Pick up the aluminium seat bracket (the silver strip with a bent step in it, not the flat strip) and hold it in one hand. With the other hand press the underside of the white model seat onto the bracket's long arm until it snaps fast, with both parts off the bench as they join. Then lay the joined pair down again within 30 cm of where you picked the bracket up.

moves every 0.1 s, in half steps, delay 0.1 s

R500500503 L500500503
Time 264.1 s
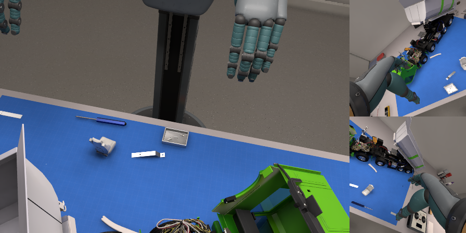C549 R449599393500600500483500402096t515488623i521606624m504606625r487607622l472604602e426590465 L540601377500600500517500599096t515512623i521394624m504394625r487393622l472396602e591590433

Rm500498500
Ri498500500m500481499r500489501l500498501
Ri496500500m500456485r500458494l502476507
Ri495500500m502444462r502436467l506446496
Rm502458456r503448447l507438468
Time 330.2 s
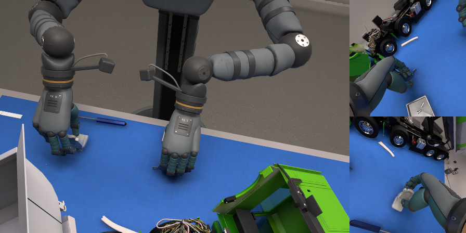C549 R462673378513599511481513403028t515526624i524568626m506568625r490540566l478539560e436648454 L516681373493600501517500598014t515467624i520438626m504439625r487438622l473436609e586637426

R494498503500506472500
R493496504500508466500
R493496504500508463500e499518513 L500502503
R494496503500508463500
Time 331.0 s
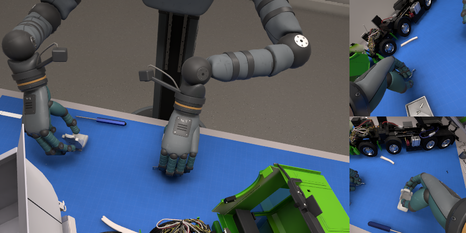C549 R462672379559580507480524405028t515526624i524568626m506568625r490540566l478539560e433654461 L516682373493600501517500598014t515467624i520438626m504439625r487438622l473436609e586637426

R500498503500504486500
R501498504500502492500
R503498503500500497500
hold
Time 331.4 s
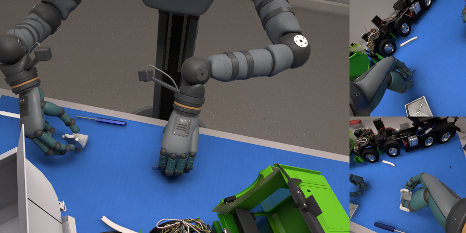C549 R462672379568574506480526406028t515526624i524568626m506568625r490540566l478539560e433655462 L516682373493600501517500598014t515467624i520438626m504439625r487438622l473436609e585637426

Rt500503500i500496500m500498500 Lt500498500i501504499m499502500r500503500l500503500
Rt500505500i500494500m500495500 Lt500496500i501506499m500504500r500505500l500505500
Ri500494500 Li500506500r500506500
Rt500504500i500494500m500495500 Lt500496500m500504500r500506500l500505500
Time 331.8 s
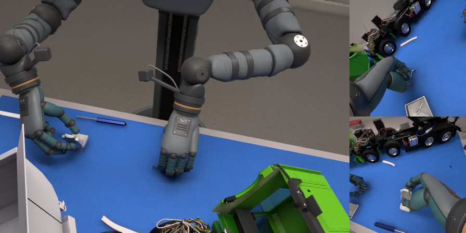C549 R462672378567574506480526406021t515529624i524564626m506565625r490540566l478539560e433655462 L516682373493600501517500598008t515465624i521443625m504441625r487442622l473440609e585637426

Rt500504500i500494500m500495500 Lt500496500i500504500m500504500r500506500l500505500
Ri500494500m500495500 Li500505499m500504500l500505500
Rt500504500i500494500m500495500 Lt500496500i500505500m500504500l500504500
Rt500504500i500493500m500495500 Lt500499500i500501500m500499500r500502500l500503500
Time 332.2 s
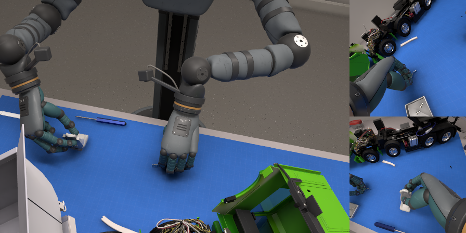C549 R462672378567574506480526406011t516533624i524557626m506559625r490540566l478539560e433655462 L516682373493600501517500598000t515462624i521447625m504446625r487448622l473445609e585637426

Rt499504500m500495500 Lt502481493i499509496m500503498r500503500l500503500
R500500503t499504500i499496499m500495500 Lt505465480i498520489m500508495
Rt500501500i499496499m500499500 Lt508454467i498525484m501512493r502508496
Rt502520492i497488495m499492495r500500499l501500499 Lt508456469r502507496
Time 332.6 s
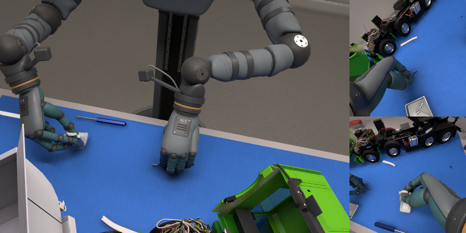C549 R462672378567574506480526406004t515535625i524553626m507555626r490540566l478539560e433655462 L516682373493600501517500598000t515458623i521448626m504448624r487449623l473449609e585637426

Rt505537480i494480490m498484489r500500497l501500497 Lt507457471i497530483m501513494r502510495l500502500
Rt508548468i492474485m498478485 Lt505460473i497532482m500514493r501507496
Ri491475486r500500497
Ri491474485m497478486r500500497l501500498 Lr501506497
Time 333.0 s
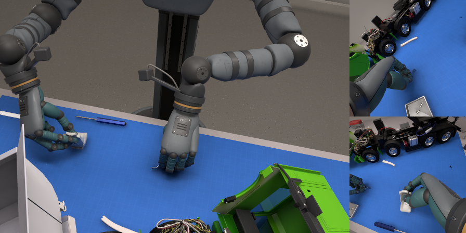C549 R462672379567574506480526406000t515538624i524551626m507554624r490540563l479539557e433655462 L516682373493600501518500598000t517456622i521446626m503449624r487452621l472450609e586637426

Rt508545470l501500498
Ri491473485r500500497l500500498
Rl500500498
Rr500501497l500500498
R503492503 L501498501
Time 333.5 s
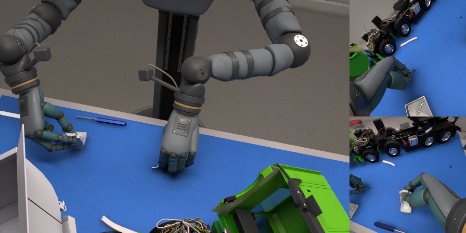C549 R462672379567574506480526406000t514538624i524551626m506554625r490540559l479540554e433655462 L516682373493600501518500598000t517456622i521446626m502449624r487452621l473451609e586637426

R503486503l500501498 L501490501
R501478501 L501478501t503460473i497533481r502505498e497484494
R500470503r500501499 L500468503
R501464504 L501466504
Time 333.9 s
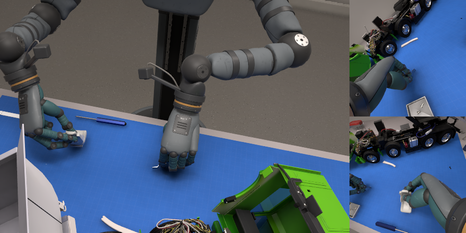C549 R462668378567574506480526406000t514538624i524551626m506554625r490541557l478540552e433653461 L516679373493600501517500598000t517456622i521445626m502450624r488453621l473451609e586634425

R503466503t509545470l500501499 L501466504
R501474501r499501499 L501474501
R501484501 L501484501t502460474i497534480m503512493r500503498
R503492503 L501492501
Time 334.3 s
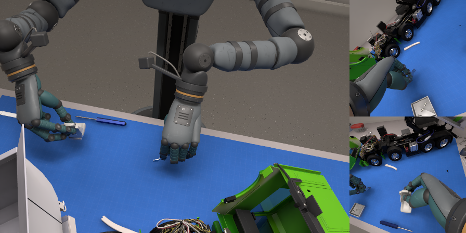C549 R462662378567574506480526406000t515538624i525551626m506554625r490542556l478541551e432650459 L516673373493600501517500598000t517456622i521445626m502450624r488453621l473451609e586632424

hold
hold
Lt501460473m498511493r501503499
hold
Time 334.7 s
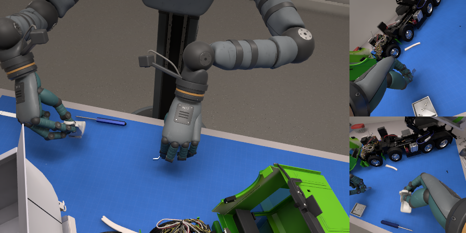C549 R462662379567574506480526406000t515538624i525551626m506554625r490542556l478541551e432650459 L516672373493600501517500598000t518456623i521445626m507449624r488453621l473451609e586632424

R504496504497498500500 L500498503501498504500
R509492508494498500500 L500496503503494508500m503513492r501504498
R517486514490496501500 L499492504504490513500
R526480517484494501500 L496490504506486520500
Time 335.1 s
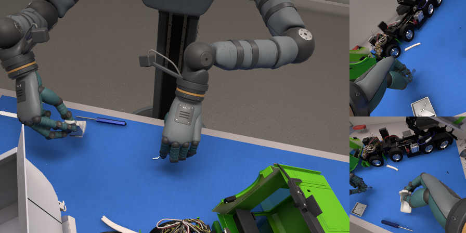C549 R463661379567574505481523405000t515538624i525551626m506554625r490542556l478541551e432652461 L515671373489599502514499599000t517456623i521445626m503449624r488453621l473451609e586633425

R531474520479492501500e504518513 L496488504507484524500t501461474i497535479
R534472523479492501500e504520513 L496486504507482527500
R535472524479492501500e503518511 L496486504507480530500
R534472523477490503500 L494488506509480531500
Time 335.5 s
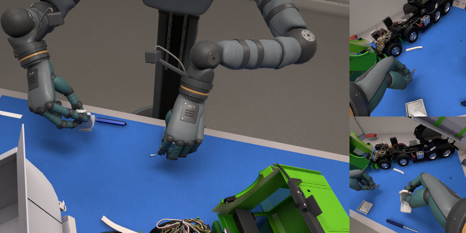C549 R469656383566575498486510402000t515538624i525551626m506554625r490542556l478541551e432655464 L514669373473596504504496600000t517456623i521445626m503449624r488453621l473451609e588634426

R535472521476490501500i491472484r500501500 L493486504510480530500
R537472523477492500500 L493486504509480528500
R535472524479492501500 L494486506507480530500
R534472523479490501500 L494488506509480531500t500461475
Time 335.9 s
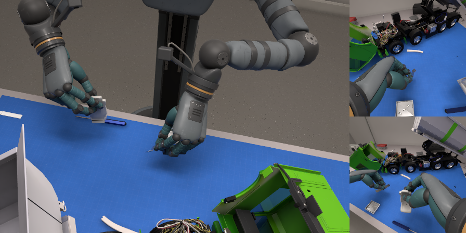C549 R477649387565575488493491401000t515538624i524552626m506554625r490543556l478541551e432659467 L511665374449586505489488599000t517456623i521445626m503449624r488453621l473451609e592638428

R534474523477490500500 L494488506510480530500
R537472523476490501500 L492488506509480528500e509510508
R537474523477490503500 L490488507507480530500
R534476520479492501500 L493488507507480530500
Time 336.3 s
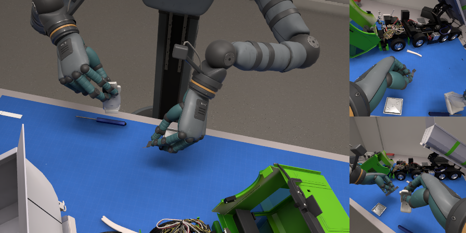C549 R485643391565573480500473404000t515538624i524552626m506554625r490543556l478541551e433661469 L508662375430572500477478595000t517456623i521445626m503449624r488453621l473451609e594641431

R531482514483494500500 L493488507509480528500
R530486507489494500500e517510491 L493488507509480528500
R527494499492496500500 L490490507510480530500t499461474i497535478m502514491r500503499
R527500493 L492488506509480531500
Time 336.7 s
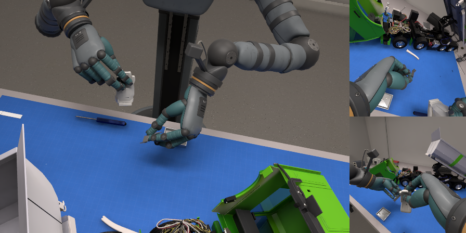C549 R492640393566571475505463407000t515538624i524552626m506554625r490543556l478541551e436663469 L506659376417555493469466589000t517456623i521445626m503449624r488453621l473451609e595646433

R525504489 L490488507507480530500
R523506486 L490490510509480528500
R521506487 L490490507507482527500t499462475r501504498
R517506489 L492490506506486523500
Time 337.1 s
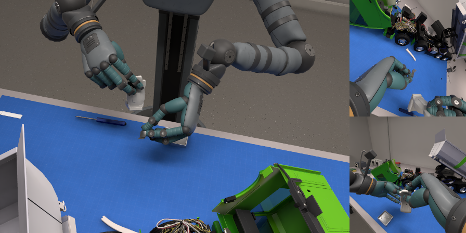C549 R496641391566571474505462408000t515538624i524552626m506554625r490543556l478541551e438663466 L504657376409538484466454582000t516456623i521445626m504449624r487453622l473451609e594650435

R513506490 L494494506504490516500
R510506490 L497496506503494508500
R507506493 L499498504501496504500
R506506494
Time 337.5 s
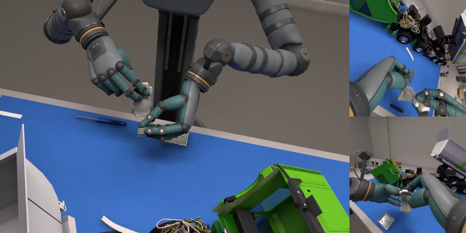C549 R500642388566571474505462408000t515538624i524552626m506554625r490543556l478541551e441664464 L503655377407527477466447578000t516456623i521446626m504449624r487453621l473451609e593654437

hold
R501500499
hold
R501500501
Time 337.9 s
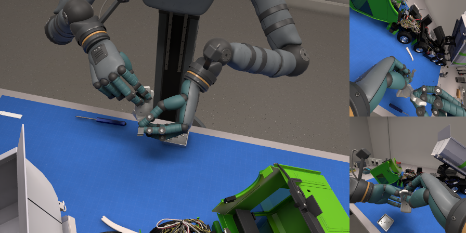C549 R500643386566571474505462408000t515538624i524552626m506554625r490543556l478541551e441664464 L502655377407527476465446577000t516456623i521446626m504449624r487453621l473451609e593654437

hold
hold
R499502501494498497500
R497504500491496494500
R496506499493496496500
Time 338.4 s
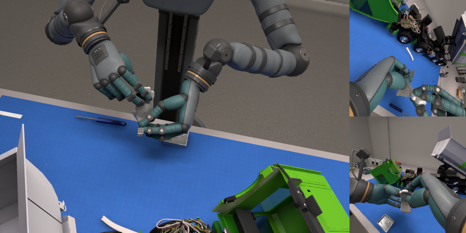C549 R500644386567569473505459409000t515538624i524552626m506554625r490543556l478541551e441665465 L502655377407527476465446577000t516456623i521446626m504449624r487453621l473451609e593654437

R499504499494498497500t510545470i491471483
R500504500496500499500
R500506500496500499500
R500508500496500499500
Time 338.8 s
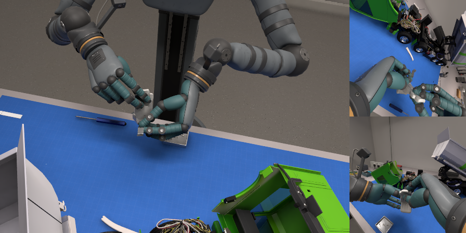C549 R500644385569567472506456410000t515538624i524552626m506554625r490543556l478541551e441666467 L502655377407527476465447577000t516456623i521446626m504449624r487453622l473451609e593654437

R500510500496500499500 Lt498462475i497536477
R500510500496500499500
R501508499497500500500
R501508499
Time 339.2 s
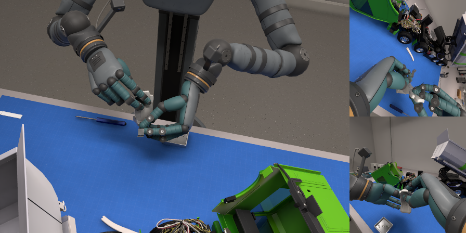C549 R500646385570564470505453412000t515538624i524552626m506554624r490543556l478541551e441668468 L503655376407527476465447577000t516456623i521446626m504449624r487451622l473451609e593654437

hold
R500506500
hold
Lt499462476m501516490r502507497
hold
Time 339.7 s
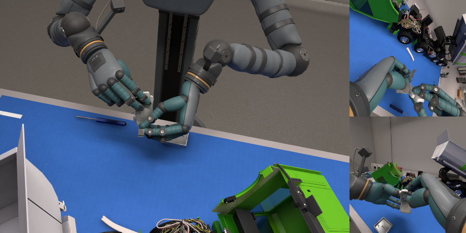C549 R500646385570565470506453412000t516538624i524552626m506553624r490543556l478541551e441668469 L503656376407527476465447577000t516456623i521446626m504448624r487451622l473451609e593654437

hold
R500506500497500500500e508508503 L497492506501502501500m500515491
R499506501492500500500
R500508503492498500500 L497490506503500503500
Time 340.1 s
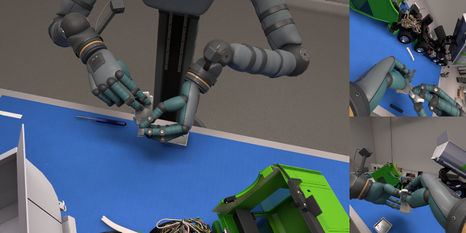C549 R500646385570563468506450414000t516538624i524552626m506553624r490543556l478541551e442669469 L503656376407527477465446577000t515456623i521446626m504448625r487451623l473451609e593654437

R499508501492498500500 L497490506503500503500
R499508501494498500500t507545471m498479487 L497490506506502503500
R500510500494498500500 L497488506506502503500t500462476m501516490
R500510497494498500500 L496488507506502503500
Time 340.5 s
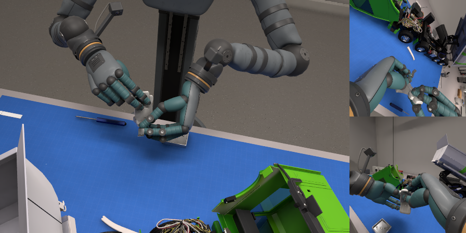C549 R500646385571561466507446416000t516538624i524552626m506553624r490543556l478541551e442670471 L503655376407527478465443575000t515456623i521446626m504448625r487450623l473451609e593654436

R499510499496500501500e492496503 L494488506504502504500
hold
L496488507
hold
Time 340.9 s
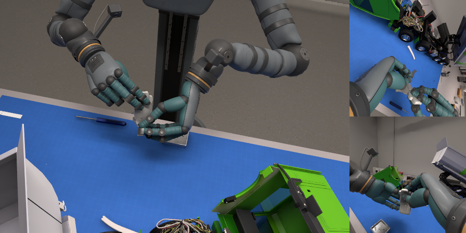C549 R500646385572560465507443418000t516538624i524552626m507553624r490543556l478541551e440669472 L502655376406527478466441573000t515456623i521446626m505447625r487449624l473451609e593653436

hold
R501510499500496500500 L497490506504500501500t501462476i497534478r502510495
R499510499499494499500 L497490506507500501500
R497510497497494500500 L497488506508500503500
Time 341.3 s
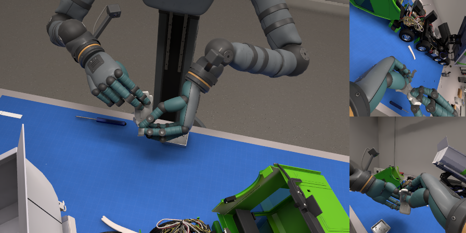C549 R500646385573559466509443418000t516538624i524552626m507553624r490543556l478541551e440669472 L503655376406528479465439572000t515456623i521447626m505447625r486449623l473451609e592653435

R499508496497494500500 L497488506510502504500e497488492
R500510497496494501500 L496488504511502506500e497488492
R503510497494492503500i490469482m498481488 L496488504511502506500e496488490
R506510497496492504500e476478493 L497488506511502506500e494492492
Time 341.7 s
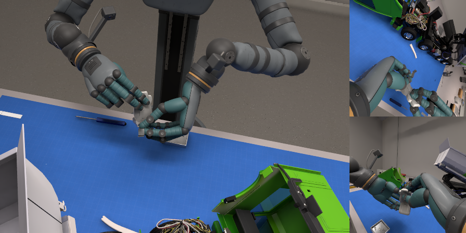C549 R499646385575558468513440421000t517538624i524553626m506552624r490543556l478541551e439668472 L503655376406528481467433566000t514456623i521447626m505447625r486448624l472451609e592651434

R503510497497494503500e458462494 L497486506511502506500t502462476i497533479r503512494
R499512499e470472499 L496486507507502504500
Lm501517489r504514493l499500500
hold
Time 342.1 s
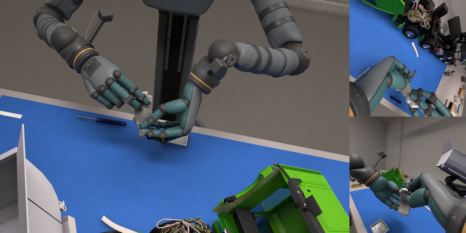C549 R499646385576558469515439422000t518538624i525553626m506552624r490543556l478541551e432662471 L503655376406528483467430563000t514456623i521447626m504447625r486447624l472451609e592650434

Rt504544471
hold
hold
R501510499503502503500 L496488507496500501500
R501508499507504501500 L496490507490500499500
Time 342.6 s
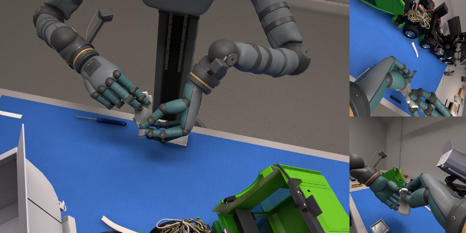C549 R499646385575558470515440422000t517538624i525553626m506552624r490543556l478541551e432662471 L503655375406528482467430564000t514456623i521447626m503447625r487447624l472451609e592650434

R501508501508506500500 L496492507486498497500
R501506501510508499500 L497494508482498496500
R500504503511508497500 L497496508482498496500t503462476m502518489l499499500
R500500503511506497500 L499496507483496494500m502517489r502512494l501500500
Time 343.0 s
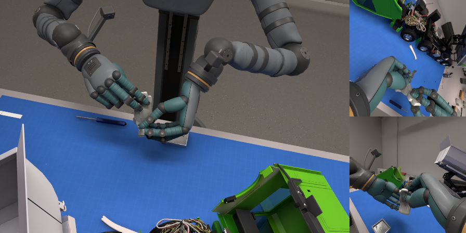C549 R499646385575559470511444418000t517538624i525553626m506552624r490543556l478541551e432662471 L503655376407529478464439570000t514457623i521447626m503448625r487449623l471451609e592651434

R501500501510506499500 L500498506484496496500
R501498501508504500500 L500498503487498496500
R501496504 L500500503
R501496507
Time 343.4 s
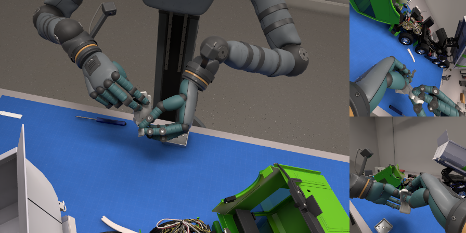C549 R499646385575560472508450414000t515538624i524552626m506553625r490543556l478541551e432662471 L503655376409530473460448575000t515457623i521447626m504449624r488452622l472451609e592653436

R499494507 Li497534479m501515491r501507496
hold
hold
R501498504t505545472
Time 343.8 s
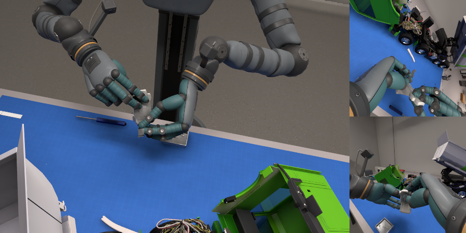C549 R499645386575560472508450414000t515538624i524552626m506553625r490543556l478541551e432662471 L503655376409530473460448575000t516457623i521447626m505450624r487453621l472451609e592653436

hold
hold
hold
R500498503500504497500 L501500501499506501500
